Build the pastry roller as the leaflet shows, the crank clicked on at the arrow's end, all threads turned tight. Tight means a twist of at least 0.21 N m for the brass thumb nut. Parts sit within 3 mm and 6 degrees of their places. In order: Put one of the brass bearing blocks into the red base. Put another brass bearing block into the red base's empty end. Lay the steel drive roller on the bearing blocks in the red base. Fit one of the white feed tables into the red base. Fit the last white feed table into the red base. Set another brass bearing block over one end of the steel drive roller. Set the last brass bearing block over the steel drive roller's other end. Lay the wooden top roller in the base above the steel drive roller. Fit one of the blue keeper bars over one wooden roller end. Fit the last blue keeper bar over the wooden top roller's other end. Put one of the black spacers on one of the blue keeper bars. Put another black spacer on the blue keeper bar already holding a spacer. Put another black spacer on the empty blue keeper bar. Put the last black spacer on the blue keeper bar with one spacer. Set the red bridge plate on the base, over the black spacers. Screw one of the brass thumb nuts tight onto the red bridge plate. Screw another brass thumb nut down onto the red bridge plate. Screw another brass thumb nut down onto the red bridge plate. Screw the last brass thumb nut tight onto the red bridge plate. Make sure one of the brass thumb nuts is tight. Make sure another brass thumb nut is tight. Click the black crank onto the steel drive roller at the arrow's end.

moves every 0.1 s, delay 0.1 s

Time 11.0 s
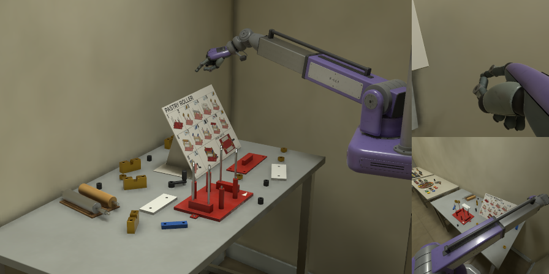C519 R510664942472590534404477483000t533578594i529610615m505529574r492526569l481528564e566628915

hold
R491519494502494502500
R482541489503489505500
R477554488505486507500
R478553489506485507500
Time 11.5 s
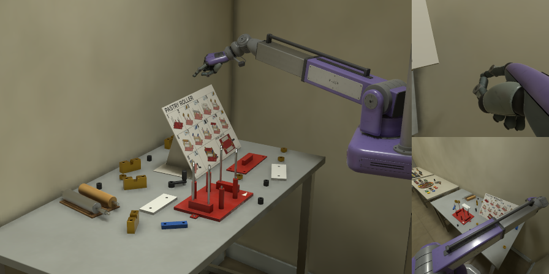C519 R505672941467588533407474475000t533578594i529610615m505529574r492526569l481528564e564636915

R479553490507485508500
R480554490508485509500
R481553488509487510500
R481552484510488510500
R480551480510490509500
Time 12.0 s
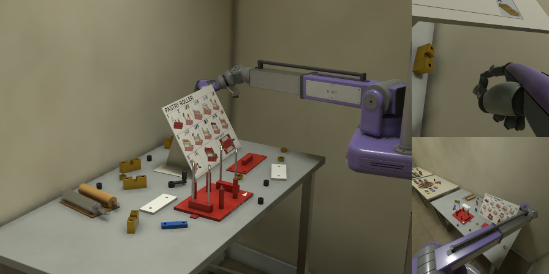C519 R493700936446577533421467449000t533578594i529610615m505529574r492526569l481528564e558666917

R480548477510491508500
R481542476510493507500
R486531479508496505500
R492517487
R498505494502499501500
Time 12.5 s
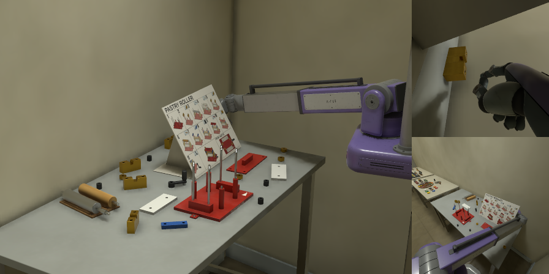C519 R483723925432563537433467433000t533578594i529610615m505529574r492526569l481528564e551691910

hold
R502498500500500500500
hold
R501499500
R501503499
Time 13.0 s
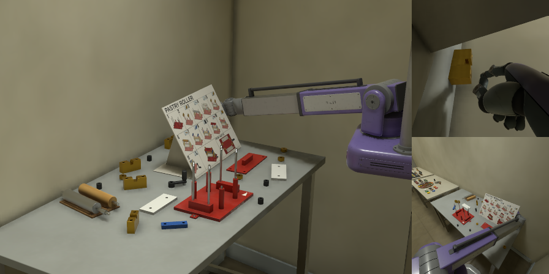C519 R482724924431562538434468432000t533578594i529610615m505529574r492526569l481528564e551693909

R501510499
R501513499
R501511500
R503506503
R506502507
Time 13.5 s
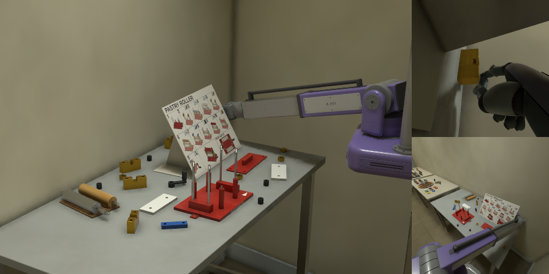C519 R482729923431562538434468432000t533578594i529610615m505529574r492526569l481528564e551697909

R509500514
R511500519
R512500523500500500500i501497502
R513499525i500499501
R514498525
